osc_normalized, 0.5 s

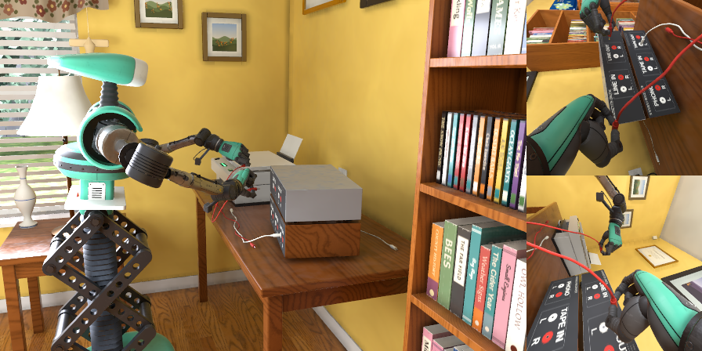R 514 -155 977, 82 33 -46, 1 80 60, 2, tips 18 34 107, 19 56 108, 7 45 63, -10 42 56, -22 41 51. L 567 115 1010, 79 16 -59, -27 96 -10, 2, tips 17 -34 107, 19 -56 108, 6 -45 63, -10 -43 57, -22 -42 52. Base. Camera 47 -1669 1380, 30 93 -22, 95 -31 0

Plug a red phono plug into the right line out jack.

[0.073, -0.120, -0.009, -0.286, 0.104, -0.126, 1.00, 0.000, 0.000, 0.000, 0.000, 0.000, 0.000, 0.000, 0.000, 0.000, 0.000, 0.000, 0.000, 0.000, 0.000, 0.000, -0.027, -0.243, -0.236, -0.070, 0.121, -0.065, 1.00, 0.000, 0.000, 0.000, 0.001, 0.000, 0.002, 0.000, 0.000, 0.000, 0.000, 0.000, 0.000, 0.000, 0.000, 0.000, 0.000, 0.000, 0.000]
